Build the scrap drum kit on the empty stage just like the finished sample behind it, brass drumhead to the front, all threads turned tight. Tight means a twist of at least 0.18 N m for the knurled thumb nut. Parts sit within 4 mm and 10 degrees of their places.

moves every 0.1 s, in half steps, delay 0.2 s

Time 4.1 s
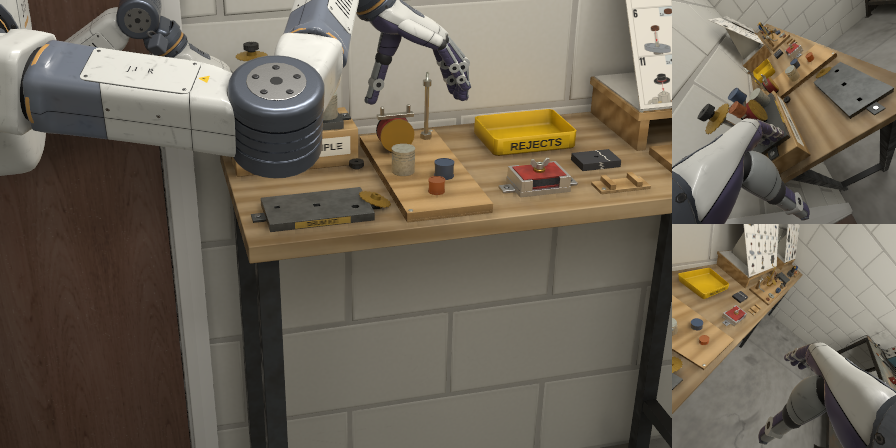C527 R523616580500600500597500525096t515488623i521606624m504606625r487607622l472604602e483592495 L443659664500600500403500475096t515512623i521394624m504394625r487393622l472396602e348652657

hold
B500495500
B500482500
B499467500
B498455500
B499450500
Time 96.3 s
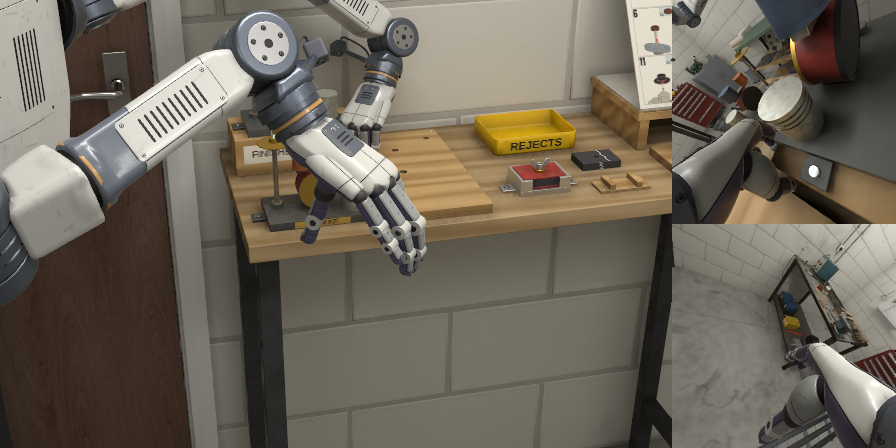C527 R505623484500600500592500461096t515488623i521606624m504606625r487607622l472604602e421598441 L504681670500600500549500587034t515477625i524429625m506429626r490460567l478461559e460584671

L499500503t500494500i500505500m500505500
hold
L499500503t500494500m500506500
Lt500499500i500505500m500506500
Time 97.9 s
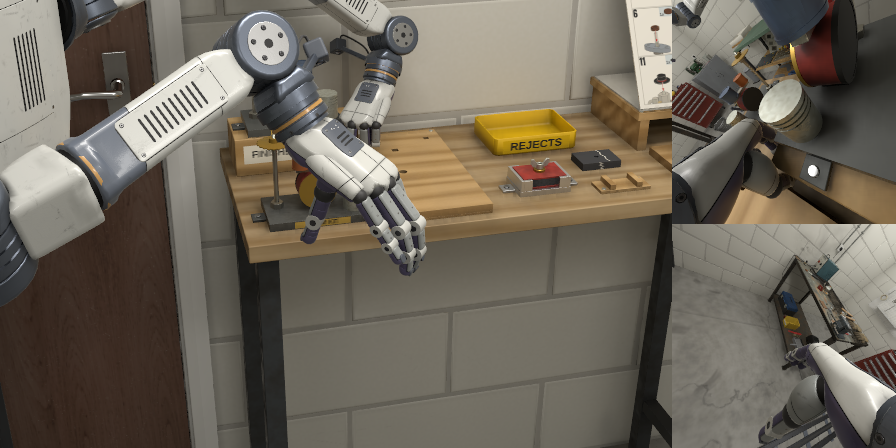C527 R505623484500600500592500461096t515488623i521606624m504606625r487607622l472604602e421598441 L504680670500600500549500587019t515471624i524437625m506438625r490460562l479460556e459583672

L518454456
L526464436r500499497l500499498
L530474421
L532482412
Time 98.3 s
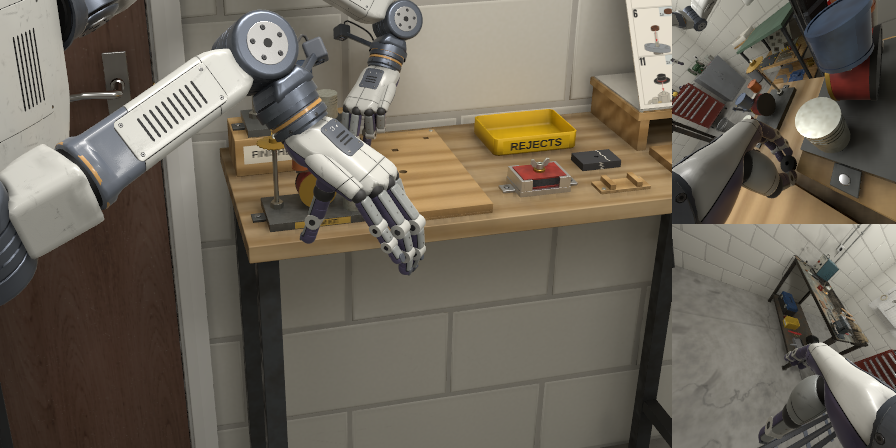C527 R504623485500600500592500461096t515488623i521606624m504606625r487607622l472604602e421598441 L507671665500600500549500587019t515471624i524437625m506438625r490460559l479460553e455581674

L534484411r500499499l500499499
L531486418m500507497
L527486426t500488497r499499499l500499499
L519490446r499499499
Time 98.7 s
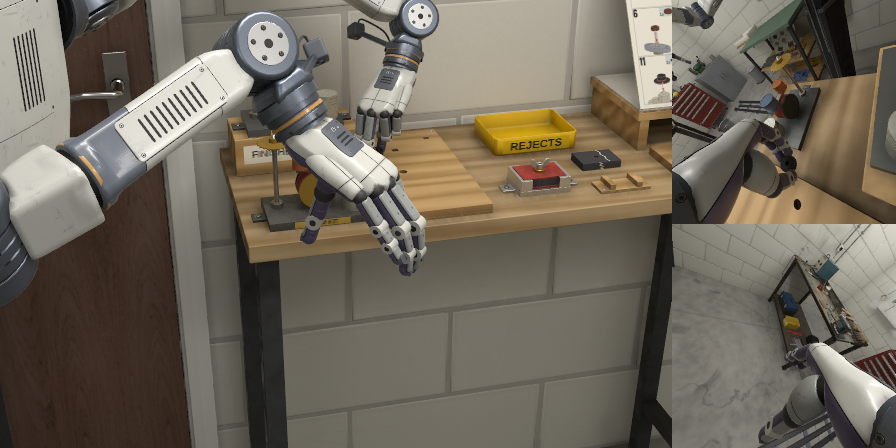C527 R505623484500600500592500461096t515488623i521606624m504606625r487607622l472604602e421598441 L513667649499600501549500587019t515471624i524437625m506438625r490459557l478459552e461577670

L512492465m499506498r499498499
L506496484
hold
hold
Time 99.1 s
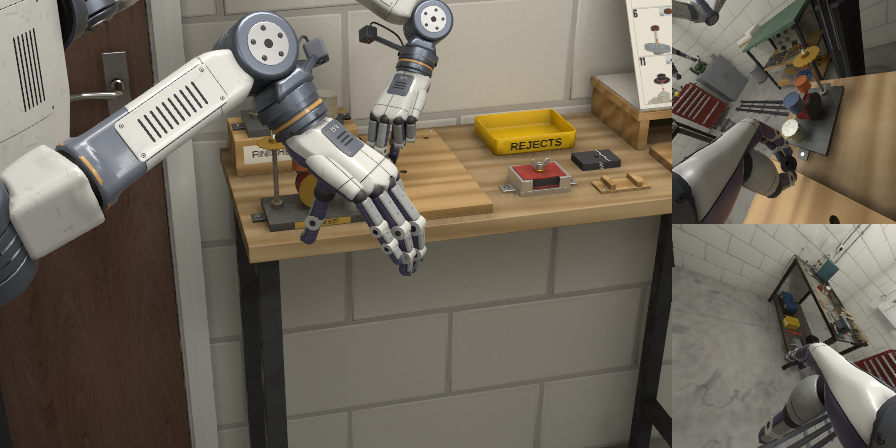C527 R505623484500600500592500461096t515488623i521606624m504606625r487607622l472604602e421598441 L517665637499600501549500587019t515471624i524437625m507438625r490458556l478458551e466575665

hold
R500492500e500492500 L500492500e502486496
R500476500e500476500 L500476500e502472496
R500458500e500460500 L500458500e500458500
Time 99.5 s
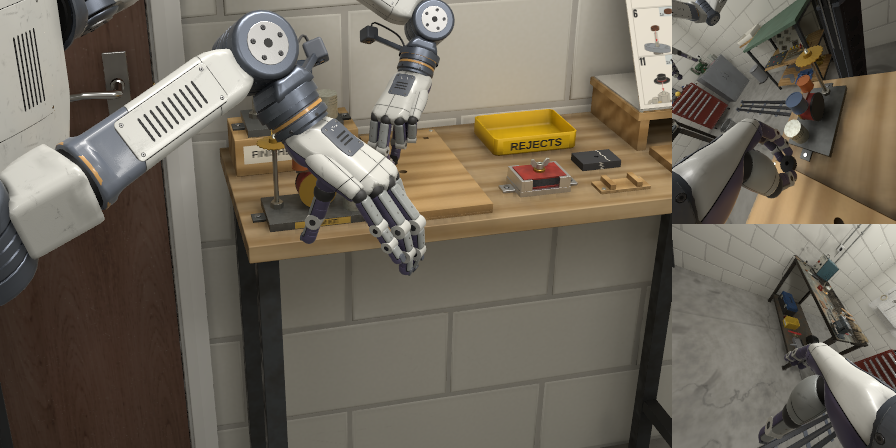C527 R505623484500600500592500461096t515488623i521606624m504606625r487607622l472604602e421598441 L518665636500600500549500587018t515471624i524437625m506438625r489457556l478458551e466575665

R498446501e501450502 L498446501e497452502
R498444501e501448502 L498444501e495450503
R500448500e500450500 L500448500e498452501
R502454499e500454500 L500454500e500454500
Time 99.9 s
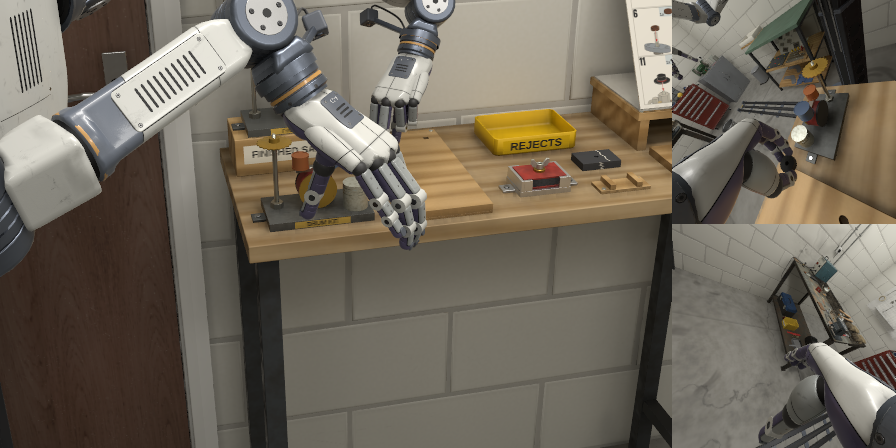C527 R505615484500600500592500461096t515488623i521606624m504606625r487607622l472604602e421591441 L518658636500600500549500587018t515471624i524437625m506438625r489457556l478458551e466567664

R502456499e500456500 L500456500e500454500
R500456500e500456500 L500456500e500454500
R498460501e500456500 L500460500e503456498
R498472501e497466499 L500472500e505462494
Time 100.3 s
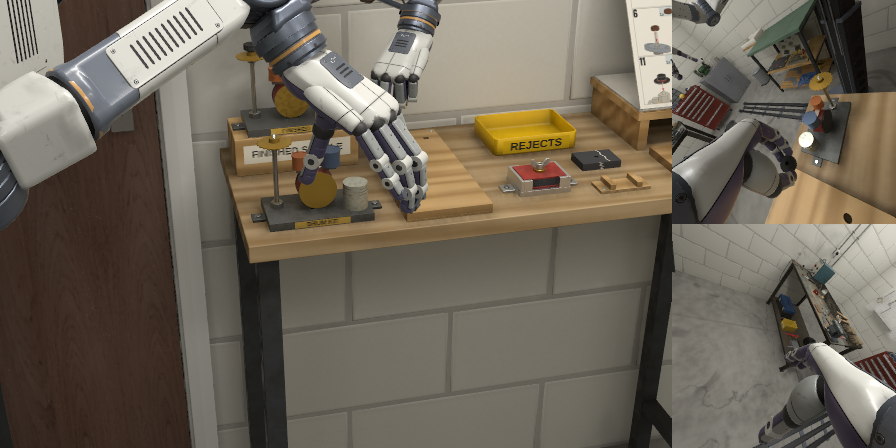C527 R505605484500600500592500461096t515488623i521606624m504606625r487607622l472604602e421581441 L518648637500600500549500587018t515471624i524437625m506438625r489457556l478458551e465558665

Le502478496
Lt499489497
L502500499
hold
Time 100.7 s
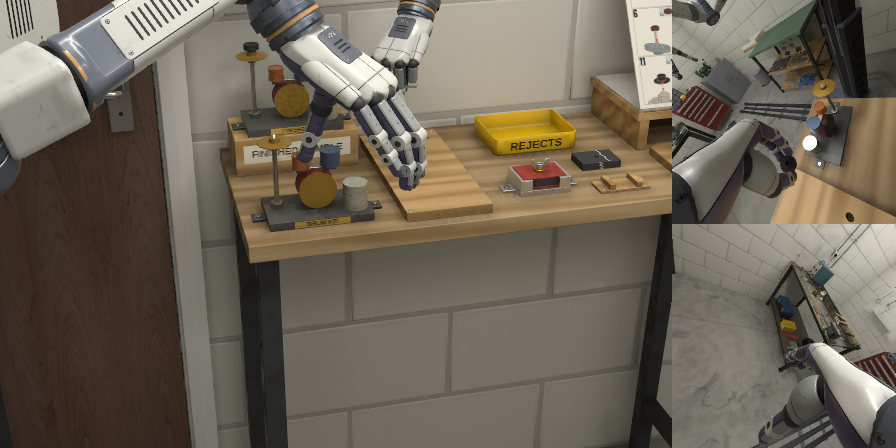C527 R504600485500600500592500461096t515488623i521606624m504606625r487607622l472604602e421575441 L517642637500600500549500587018t515471624i524437625m506438625r489457556l478458551e466551664

hold
hold
B504495500
B511485500
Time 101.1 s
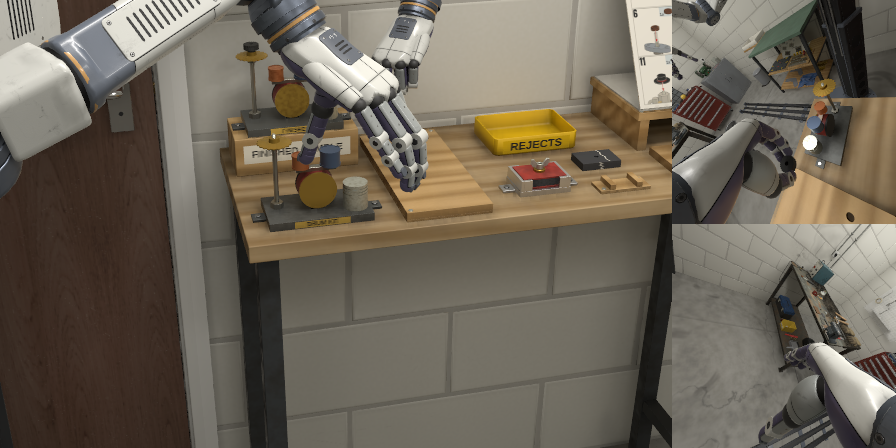C527 R505600484500600500592500461096t515488623i521606624m504606625r487607622l472604602e421575441 L518642636500600500549500587018t514471624i524437625m506438626r489457556l478458551e466551664

B520472499
B528462499
B532457498
B530458498
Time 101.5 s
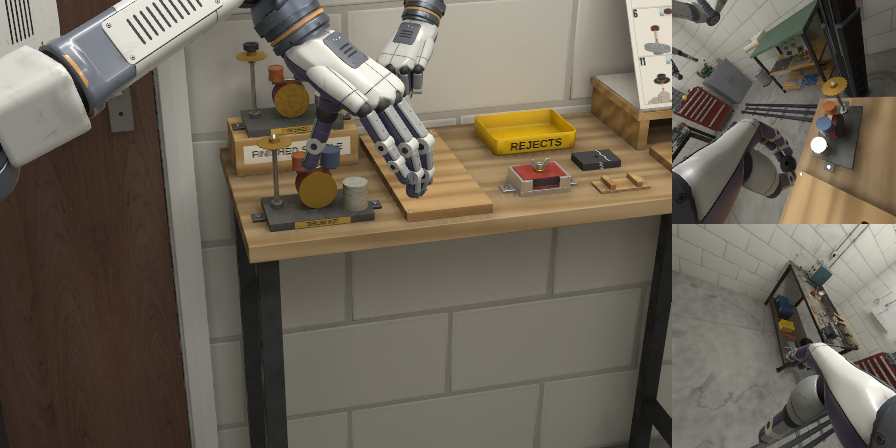C527 R506599476500600499592500461096t515488623i521606624m504606625r487607622l472604602e423575434 L520642628500600499549501587018t514471624i524437625m506438626r489457556l478458551e468551657

B525465499
B518476500
B508489501
B501498507
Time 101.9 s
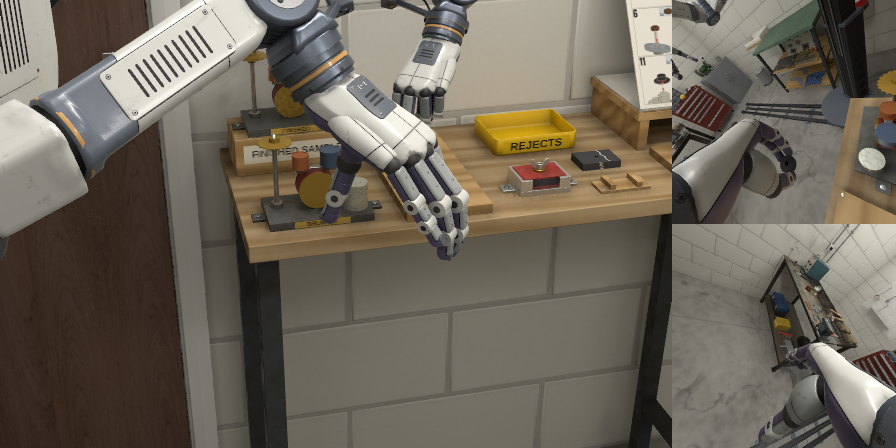C527 R511600451500600501592500460096t515488623i521606624m504606625r487607622l472604602e427575412 L525641603499600501549499587018t514471624i524437625m506438626r489457556l478458551e473551634

B499502522
B500501539
B500500553
B500499562
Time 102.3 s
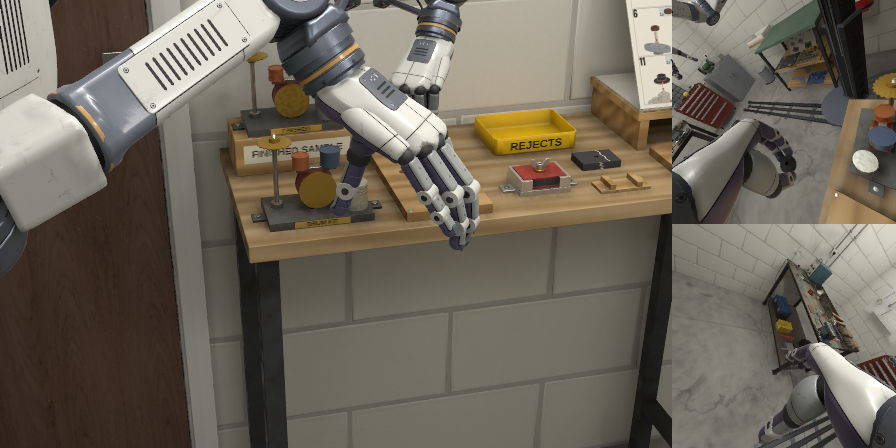C527 R515600458500600500593500464096t515488623i521606624m504606625r487607622l472604602e431575410 L522642610500600500545500589018t514471624i524437625m506438626r489457556l478458551e471551634

B500499564
B500500560
B500500551
B500500538
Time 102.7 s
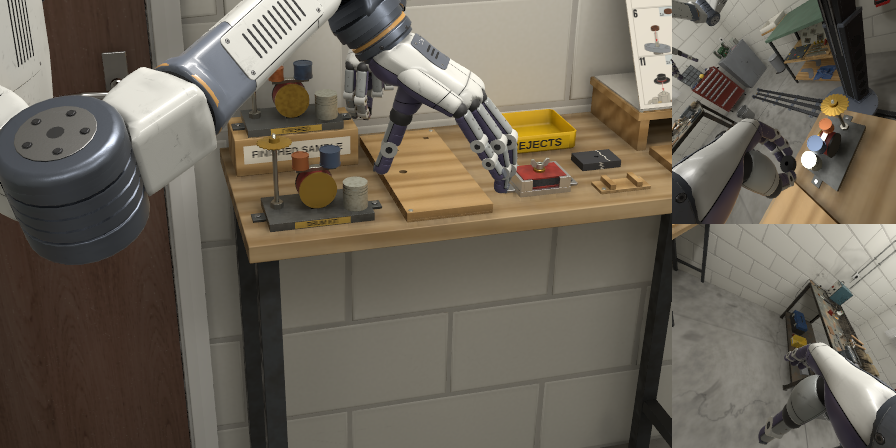C527 R525600485500600500598500482096t515488623i521606624m504606625r487607622l472604602e451575422 L504642636500600500528500596018t514471624i524437625m506438626r489457556l478458551e451551649

B500500521
hold
Lt501489497i499505499m500507497
hold
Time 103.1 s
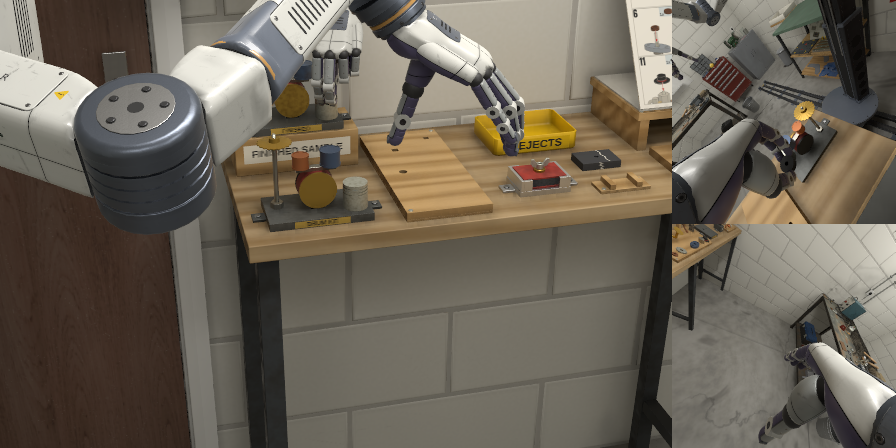C527 R529600500500600500600500492096t515488623i521606624m504606625r487607622l472604602e463575432 L493642648500600500518500598018t514471624i524437625m506438626r489457556l478458551e435551658

hold
hold
L495500496500496500500
L486500487500490500500
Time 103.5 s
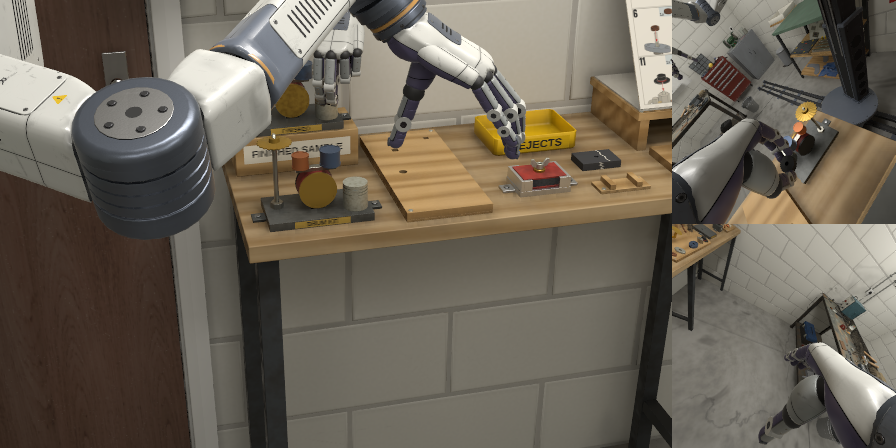C527 R529600499500600500600500492096t515488623i521606624m504606625r487607622l472604602e463575432 L494642647500600500519500598019t514471624i524437625m506438625r489457556l478458551e436551657

L473500475500482500500e445506526
L462500466500474500500e418522537
L458502461500472500500e410538538
L461502464500474500500e403566535
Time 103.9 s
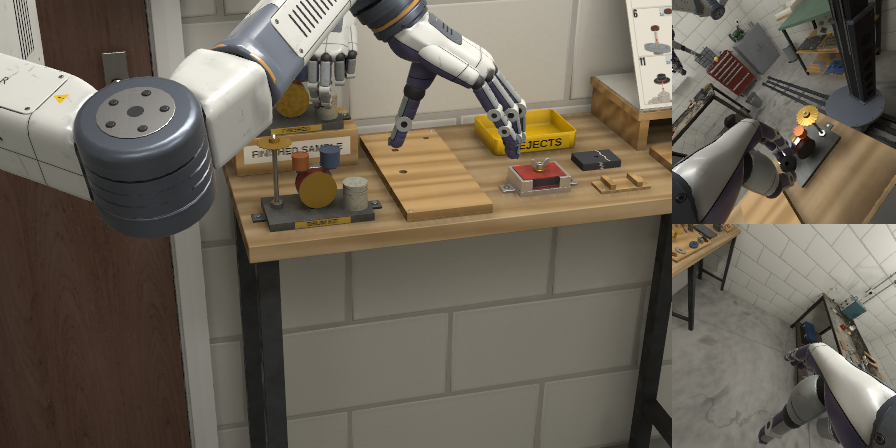C527 R529600499500600500600500492096t515488623i521606624m504606625r487607622l472604602e463575432 L490642644499600500510500599019t514471624i524437625m506438625r489457556l478458551e431551660

L464502462497476499500e391620529
L465504456497474499500e387666512
L462504456500470500500
L457502459503468501500
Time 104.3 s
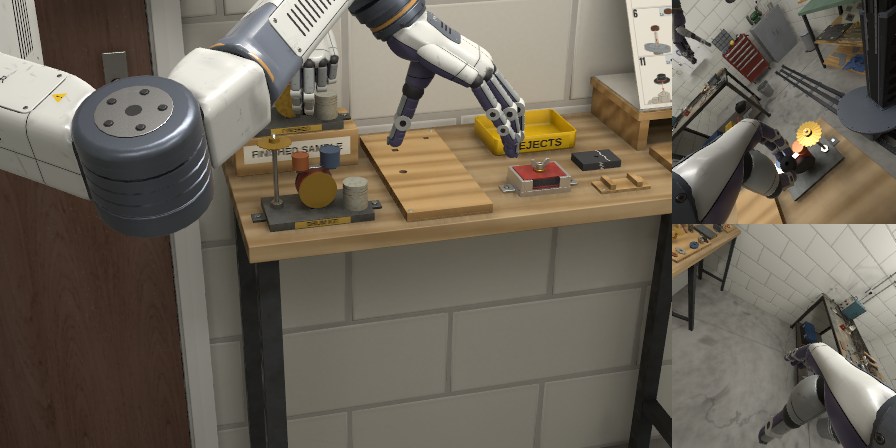C527 R529600499500600500600500492096t515488623i521606624m504606625r487607622l472604602e463575432 L482642636500600499492501600019t514471624i524437625m506438625r489457556l478458551e411564667

L456502460501468502500
L462502466500474500500t501487496i499506498m500507497
L474500477500480500500
L486500487500466500500t501488497i499505498
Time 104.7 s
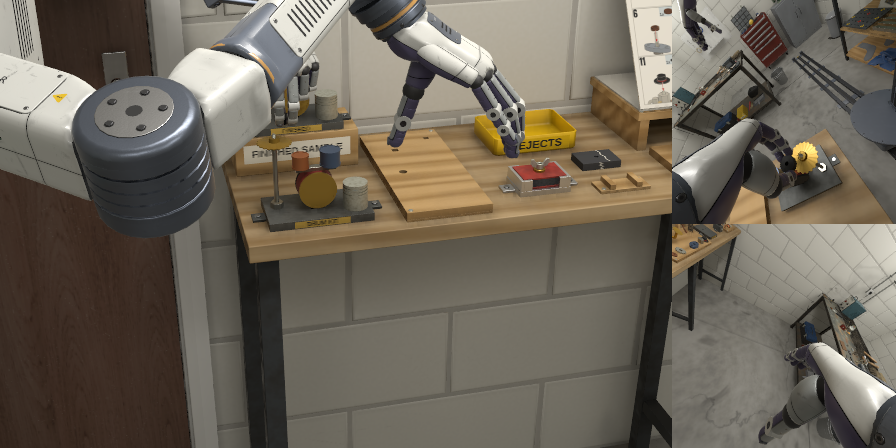C527 R529600499500600500600500492096t515488623i521606624m504606625r487607622l472604602e463575432 L474643628500600500471500596018t514471624i524437625m506438625r489457556l478458551e393588665

L495502493500434500500
L499502498500408500500i499505499m500506497
L497498499500398500500m500507497
L499498498500396500500t501486496i499506498
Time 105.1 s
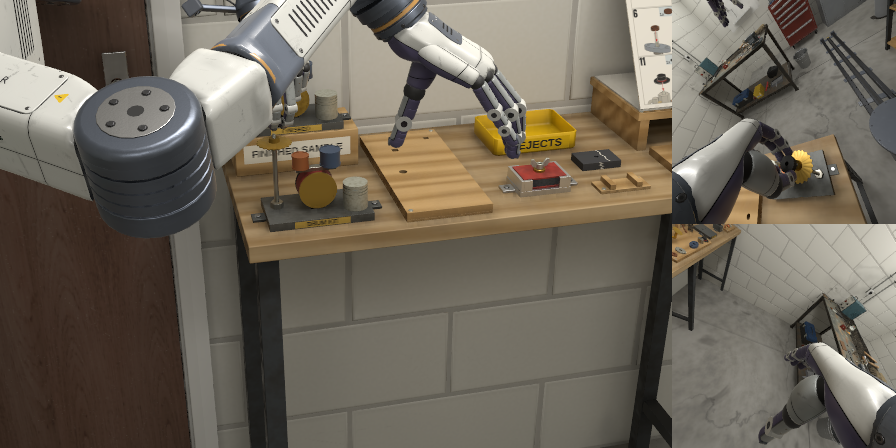C527 R529600499500600500600500492096t515488623i521606624m504606625r487607622l472604602e463575432 L472643626500600500449500586018t514471624i523437625m506438625r489457556l478458551e382595661

L501498497499396498500t501484496i499508498m500508497
L502500499499396498500t501483495
L502500499500396500500
L502500499500394500500
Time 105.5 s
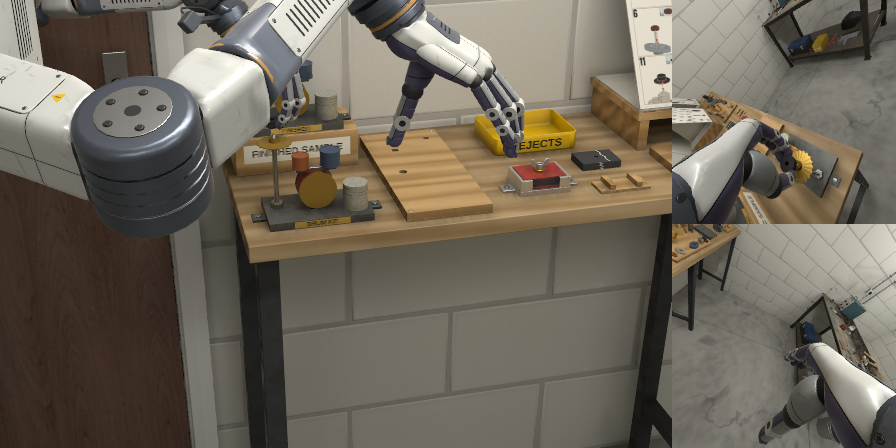C527 R529600499500600500600500492096t515488623i521606624m504606625r487607622l472604602e463575432 L471643625500600500403500524018t515471624i524438625m506438625r489457556l478458551e371601655

L502498499500392500500
L502500499501394502500e579556484
L501500502501394502500
L501500502503414501500
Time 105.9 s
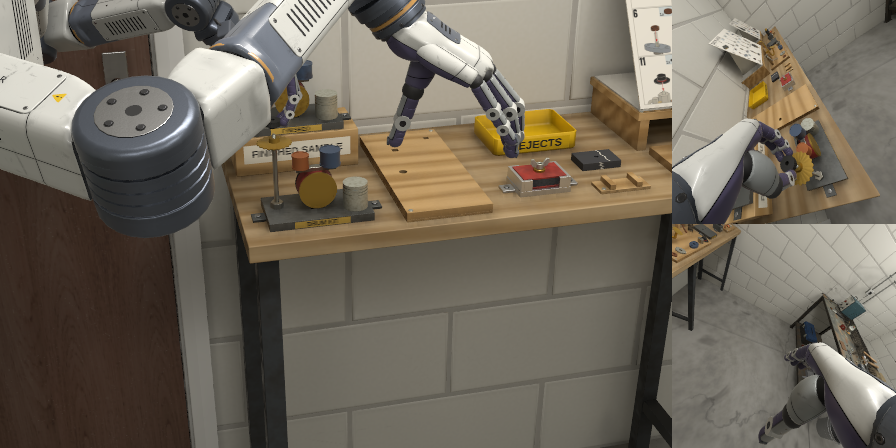C527 R529600499500600500600500492096t515488623i521606624m504606625r487607622l472604602e463575432 L472643625501600499411500454018t515471624i524438625m506438625r489457556l478458551e374614649

L500500500501442502500
L500502500501466504500
L498502501501474504500t500487496i499507498e536514492
L502500499501478502500t500489497i499506498m500506497e538482523
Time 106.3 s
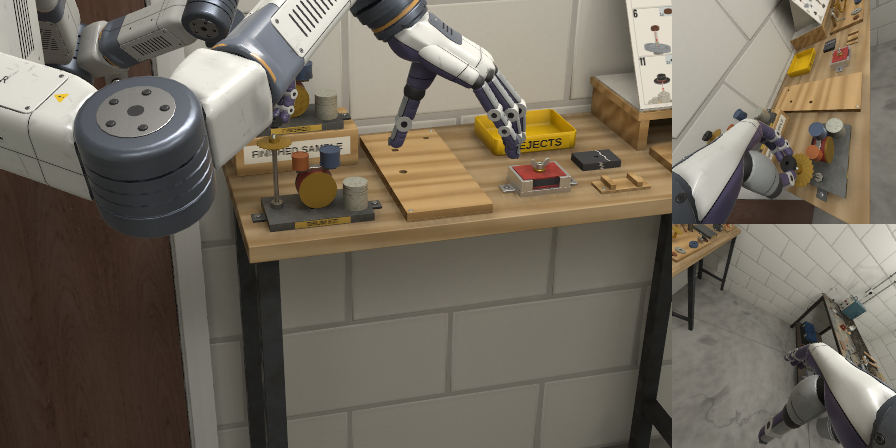C527 R529600499500600500600500492096t515488623i521606624m504606625r487607622l472604602e463575432 L472643625501600499446500416018t515471624i524438625m506438625r489457556l478458551e389623644

L503500498500478500500e548416574
L502500499500476500500i499505498e557382590
L497500502499474503500t500487497i499505498e559388571
L498500501499474503500t501486496i499506498m499507497e556410546
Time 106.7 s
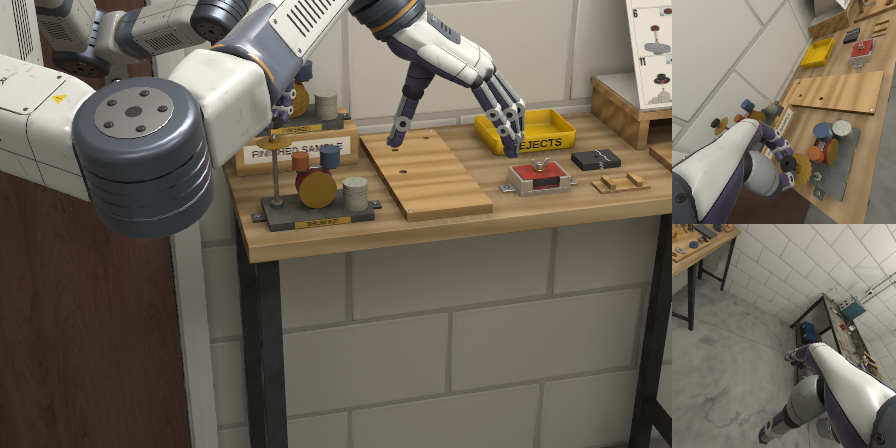C527 R529600499500600500600500492096t515488623i521606624m504606625r487607622l472604602e463575432 L472643625501600500460500408018t514471624i524438625m507438625r489457556l478458551e397619649

L500498500498472501500t501484495i499507498m499508497e560412534
L500498500498468501500t501483495e564412526
L498500501498464501500i498508498e562422516
L499500503500462500500m500509497e556436507
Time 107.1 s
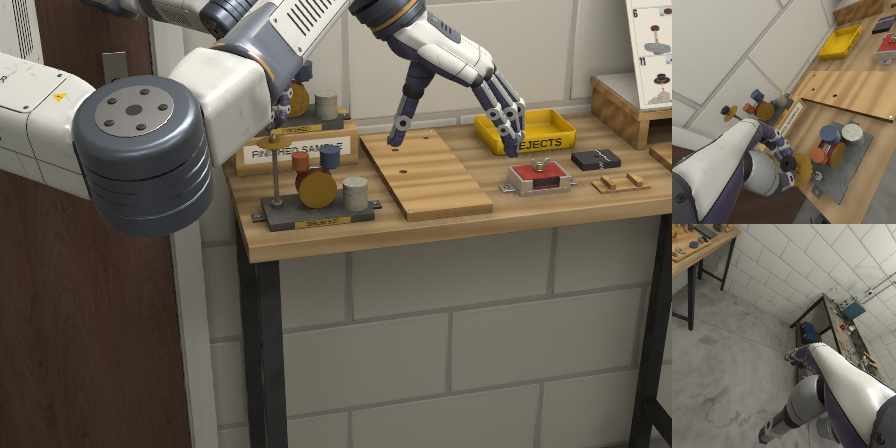C527 R529600499500600500600500492096t515488623i521606624m504606625r487607622l472604602e463575432 L472643625500600500478500403018t514471624i524438625m506438625r489457556l478458551e408599660

L499500503500464500500e550444502
L498500501500462500500e545456498
L498502501498460501500e540466494
L500506500498466501500t501488497i499506498m500507497e532480493
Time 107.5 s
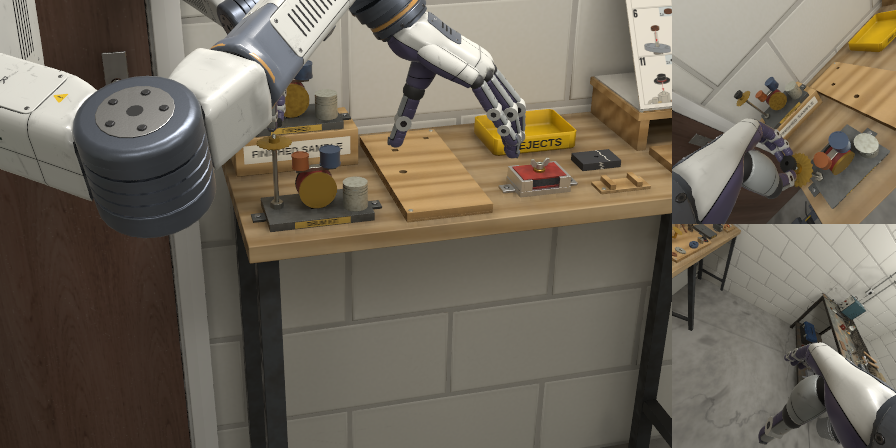C527 R529600499500600500600500492096t515488623i521606624m504606625r487607622l472604602e463575432 L472643625501600500503500400018t514471624i523437625m506438625r489457556l478458551e419586663

L502504499500480500500t501489497m500506497
hold
L500500500
hold
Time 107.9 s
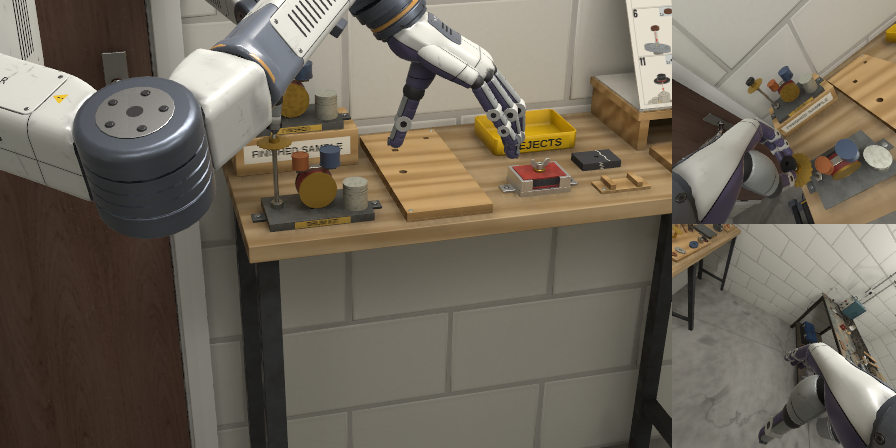C527 R529600499500600500600500492096t515488623i521606624m504606625r487607622l472604602e463575432 L472644626500600500522500402018t514471624i523438625m507438625r489457556l478458551e425581662

hold
L501502497
L501504497
L501508497
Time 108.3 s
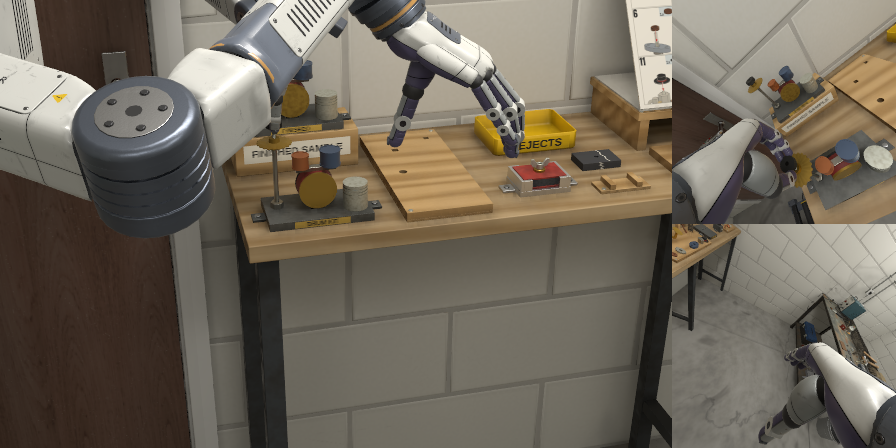C527 R529600499500600500600500492096t515488623i521606624m504606625r487607622l472604602e463575432 L472644626500600500522500403018t515471624i523438625m507438625r489457556l478458551e426581662

L501508497
L499510498
L500510500
hold
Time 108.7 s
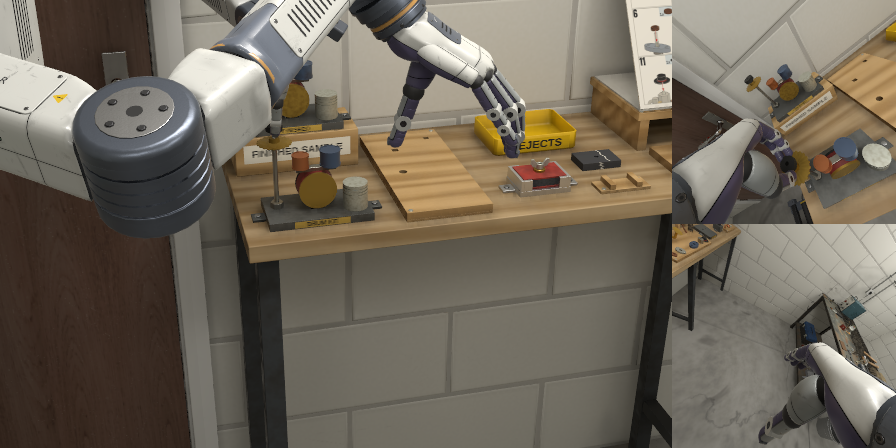C527 R529600499500600500600500492096t515488623i521606624m504606625r487607622l472604602e463575432 L472646625501600500522500403019t515471624i523438625m507438625r489457556l478458551e426582661

L500502500
Lt500486496
Lt500487497
Lt500488497m500505498
L500502500500504500500t501486496i499507498m499507498
L500502500500512500500t501484496
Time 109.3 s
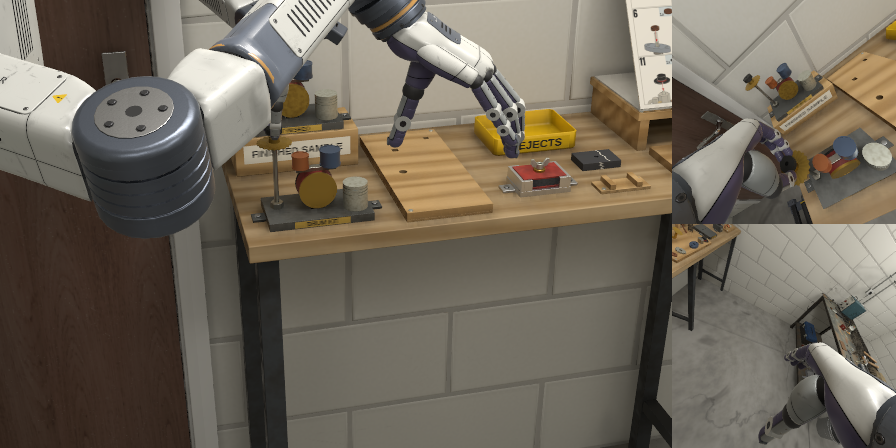C527 R529600499500600500600500492096t515488623i521606624m504606625r487607622l472604602e463575432 L472646625501600500522500403018t514471624i523438625m507438625r489457556l478458551e426582661

L500502500500534500500t501483495i499508497m499508497
L500502500500572500500
L500502500500602500500
L497502499500618500500
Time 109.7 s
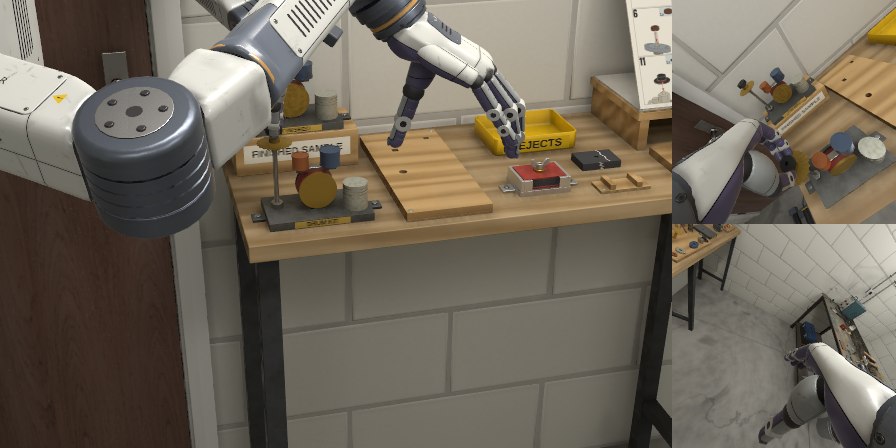C527 R529600499500600500600500492096t515488623i521606624m504606625r487607622l472604602e463575432 L472646625500600500507500400018t515471624i523438625m506439625r489457556l478458551e425581662

L497502499500620500500
L497502499500622500500
L499500498500622500500
L499502498500624500500e416412497
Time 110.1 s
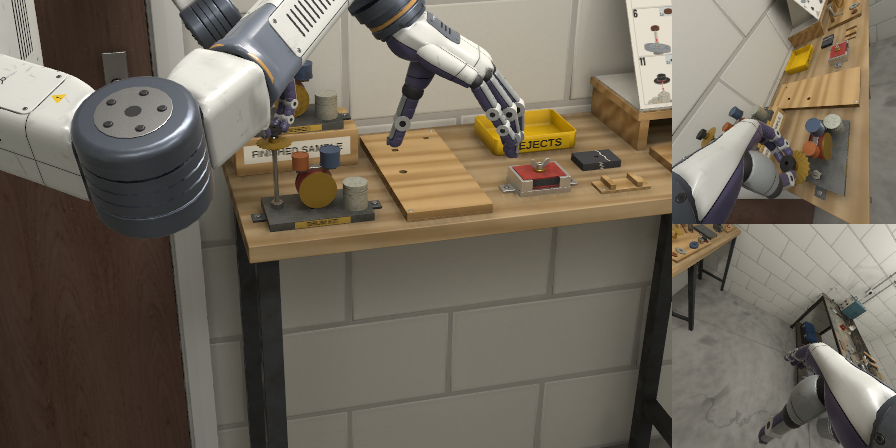C527 R529600499500600500600500492096t515488623i521606624m504606625r487607622l472604602e463575432 L472647625500600500435500424018t515471624i523438625m505439625r489457556l478458551e410570667

L500502500500616500500
L498500501497596499500
L498502501497578499500
L499502503497570499500
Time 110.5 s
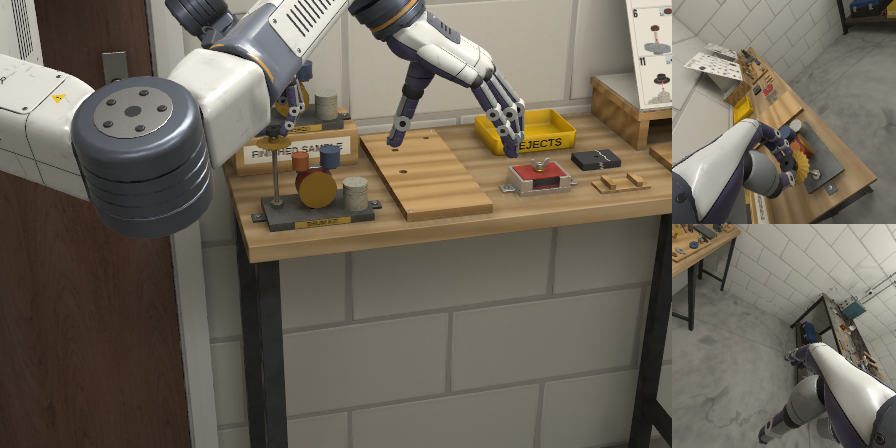C527 R529600499500600500600500492096t515488623i521606624m504606625r487607622l472604602e463575432 L472647625499600501400499493018t515471624i523438625m505439625r489457556l478458551e395553667

L501502502499558498500
L501500502499544498500
L501500502499534498500
L502500503500532500500t499484495
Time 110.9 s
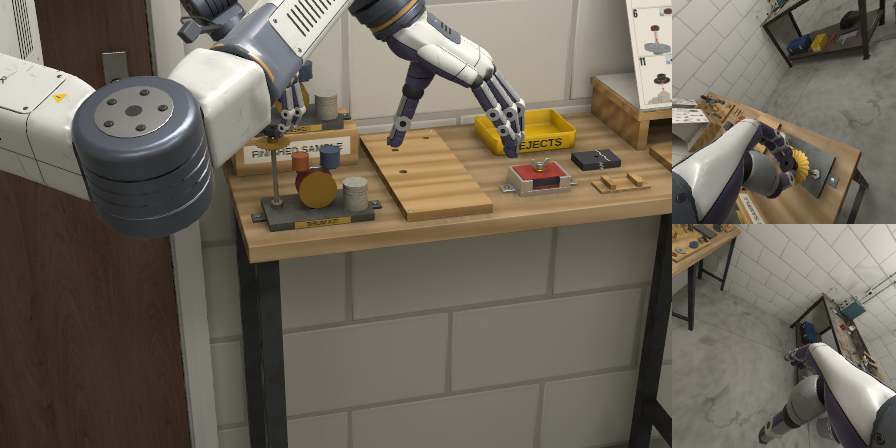C527 R529600499500600500600500492096t515488623i521606624m504606625r487607622l472604602e463575432 L471647625500600500407500536018t515471624i523438625m505439625r489457556l478458551e397543665

L503500501500532500500t499488497i499506499m501505499
L502502499500532500500t498489497i499505499
L501502497500532500500
L500500500500542500500t499487496i499507498m500507497e563474469
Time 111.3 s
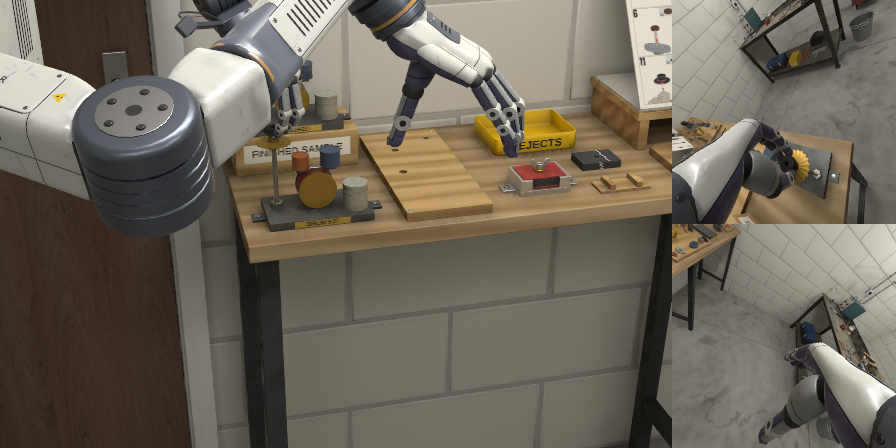C527 R529600499500600500600500492096t515488623i521606624m504606625r487607622l472604602e463575432 L472646625500600500417500556018t514471624i524437625m506438625r489457556l478458551e410532660

L501500502500570500500t500485496i499508498
L500502500500600500500m499508497
L499502498499616503500
L499502498499620503500t501484495i499508497e604508440
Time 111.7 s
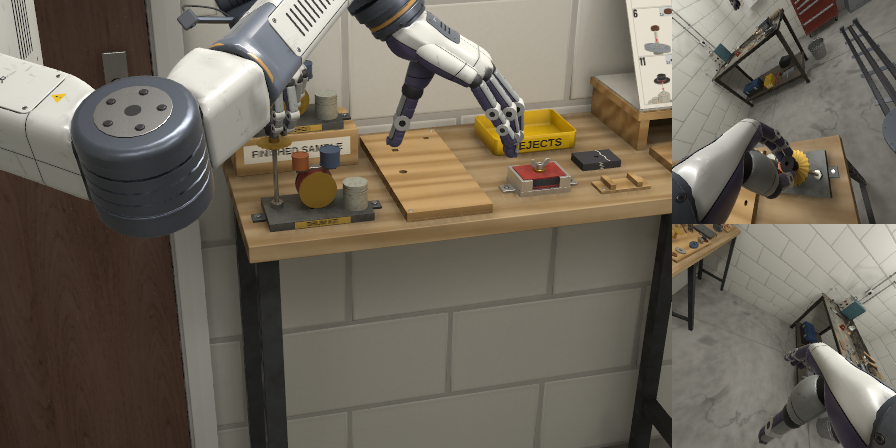C527 R528599499500600500600500492096t515488623i521606624m504606625r487607622l472604602e463575432 L472646625501600500444500583018t514471624i524438625m507438625r489457556l478458551e424525653

L500502500501620502500t501483495i499507497e579518456
L500502500500620500500e553530478
L498500501500620500500e531534496
L499500503500618500500e526532499
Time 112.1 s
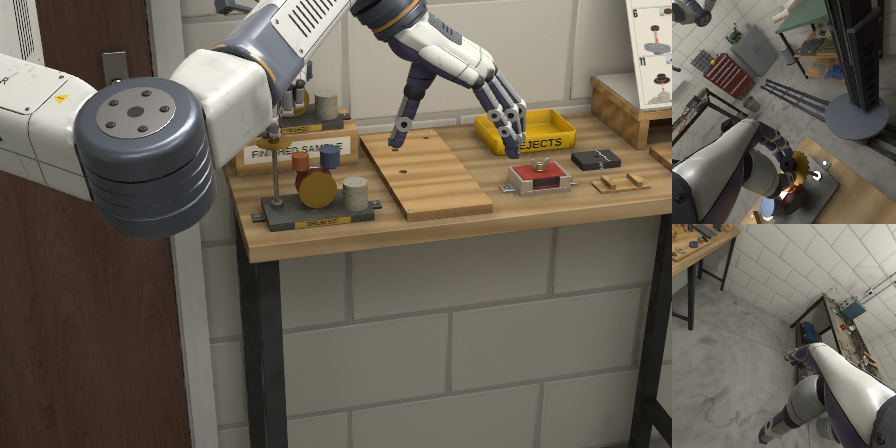C527 R529600499500600500600500492096t515488623i521606624m504606625r487607622l472604602e463575432 L472647624500600500513500599018t514471624i524439625m506439625r489457556l478458551e444526642

L502500503500618500500e525528495
L504500502500620500500e530520484
L502500499500620500500e526514482
L502500499502618499500e520510486
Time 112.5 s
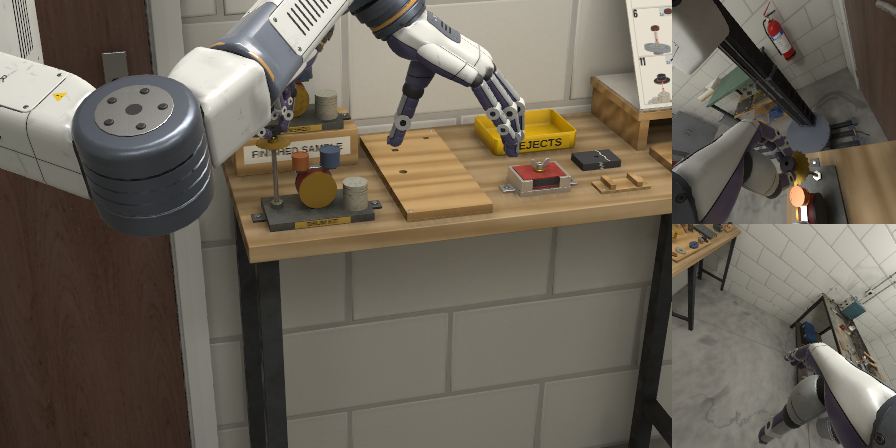C527 R529600499500600500600500492096t515488623i521606624m504606625r487607622l472604602e463575432 L471647625500600500587500550018t514471624i524438625m506439625r489457556l478458551e450532641

L500500500502618499500e515504487
L500500500500606500500e510502490
L502500499500566500500
L502500499
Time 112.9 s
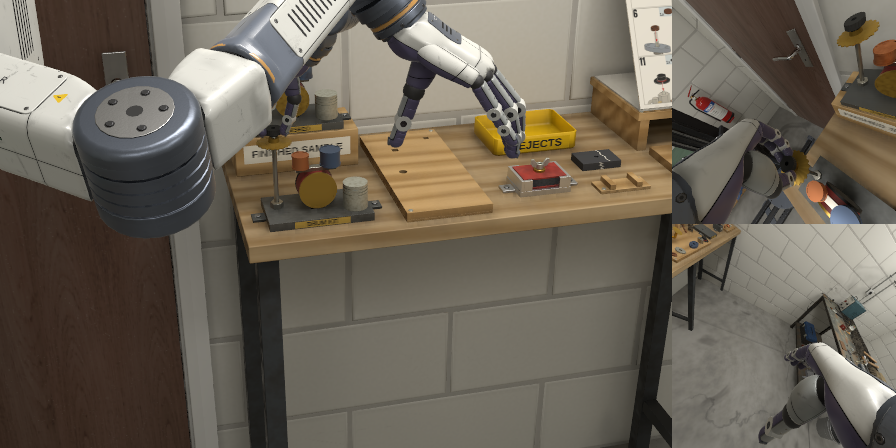C527 R529600499500600500600500492096t515488623i521606624m504606625r487607622l472604602e463575432 L471647625500600500598500481018t514471624i524438625m506439625r489457556l478458551e454534639

Lt500487496i499506498m500506497
Lt500489497i499505499m501505498
Lt500490498
Lt500495499i499502499m500502499
